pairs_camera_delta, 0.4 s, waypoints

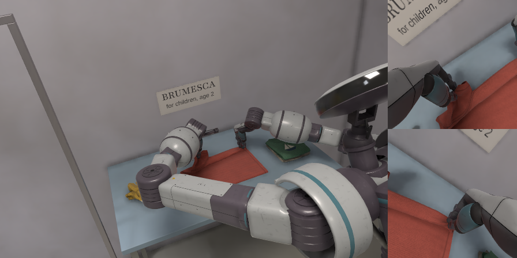R 262 86 1683, 14 84 53, -32 -47 83, 0, tips 21 51 154, 31 62 155, 6 63 154. L 17 132 1608, 13 85 52, 33 45 -83, 0, tips 22 -49 153, 34 -65 155, 6 -60 153. Base. Camera 1030, -13 -84 -53

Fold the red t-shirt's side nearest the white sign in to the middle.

R: position x=+1 y=+2 z=-2 rotation rx=+0.1 ry=+0.0 rz=+0.1 thumb thumb_x=+4 thumb_y=+34 thumb_z=-15 index index_x=-3 index_y=-24 index_z=-11 middle middle_x=+1 middle_y=-10 middle_z=-5 | L: position x=+2 y=+6 z=-3 rotation rx=+0.2 ry=-0.1 rz=+0.1 thumb thumb_x=+4 thumb_y=-31 thumb_z=-14 index index_x=-5 index_y=+21 index_z=-10 middle middle_x=+1 middle_y=+7 middle_z=-4
